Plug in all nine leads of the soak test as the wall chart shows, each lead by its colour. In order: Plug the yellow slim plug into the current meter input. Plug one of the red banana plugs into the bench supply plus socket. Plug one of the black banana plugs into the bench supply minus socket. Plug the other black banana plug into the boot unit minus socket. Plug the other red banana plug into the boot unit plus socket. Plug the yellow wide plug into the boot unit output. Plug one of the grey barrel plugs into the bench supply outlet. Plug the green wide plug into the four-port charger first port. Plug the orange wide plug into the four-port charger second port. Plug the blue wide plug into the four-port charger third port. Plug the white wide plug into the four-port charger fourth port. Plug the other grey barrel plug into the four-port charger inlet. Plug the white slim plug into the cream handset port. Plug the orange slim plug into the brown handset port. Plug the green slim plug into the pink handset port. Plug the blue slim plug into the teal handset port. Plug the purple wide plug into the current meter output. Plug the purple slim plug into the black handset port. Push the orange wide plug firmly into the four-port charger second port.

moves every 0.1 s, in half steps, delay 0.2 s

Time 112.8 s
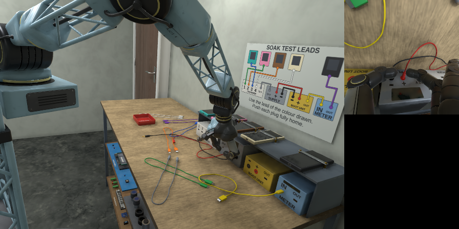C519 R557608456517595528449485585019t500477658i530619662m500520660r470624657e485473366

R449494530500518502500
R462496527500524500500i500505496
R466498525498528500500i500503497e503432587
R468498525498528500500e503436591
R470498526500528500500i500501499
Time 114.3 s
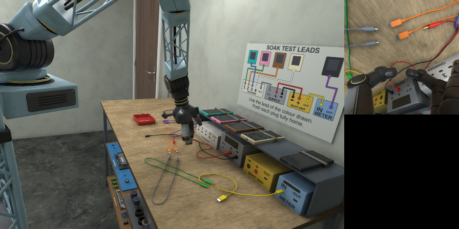C519 R528606477532595503532487594019t500477658i530625657m500520660r470624657e489449406

R469500532496558500500e518518554
R470500530496558500500e516516555
R469498532496558500500e513514557
R467500531498556502500e514516553
R470502530498556502500e512518549
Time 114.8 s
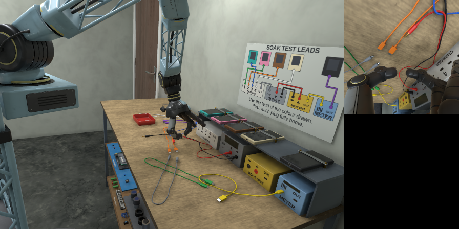C519 R521606483529595485572488568019t500477658i530625657m500520660r470625657e492452417

R470500528498556502500e510518547
R470500530498558502500e509516543
R470500530498558502500e511520539
R469500532498556504500e509522535
R469500532498556504500e508520531
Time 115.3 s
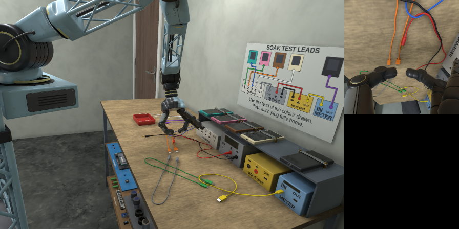C519 R511606492515594471598490517019t500477658i530625657m500520660r470625657e496457432

R470500530498556502500e508518527
R468500529500556502500e506514523
R465502531500556504500e507516519
R465502533500558504500e507518515
R463502535500558502500e505514512
